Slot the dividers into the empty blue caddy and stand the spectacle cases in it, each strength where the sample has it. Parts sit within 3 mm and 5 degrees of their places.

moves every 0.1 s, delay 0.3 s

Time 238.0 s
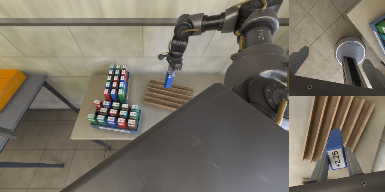C558 R538638377500600500458500591031e588545360 L378602264500600500582500557110e357515209 E465557

R443487475499461500500
R444488476500461500500e443486506
R443488476500461500500
R442488476500461500500
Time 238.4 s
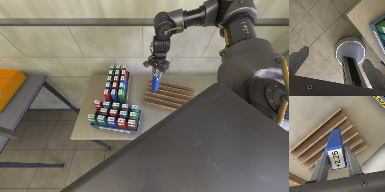C558 R513632367500600500415500553031e566540365 L378602264500600500582500557110e357515209 E465557

R442488475500461501500
R443490476500462501500
R443491476500461500500e440488486
R443491476500461500500
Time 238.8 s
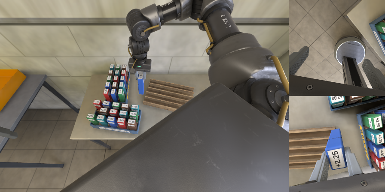C558 R489626356501600500400501498031e541534365 L378601264500600500582500557110e357514209 E465557

R442492475500461500500
R442493475500460501500
R442493475500460501500
R442495476500461500500e447492465
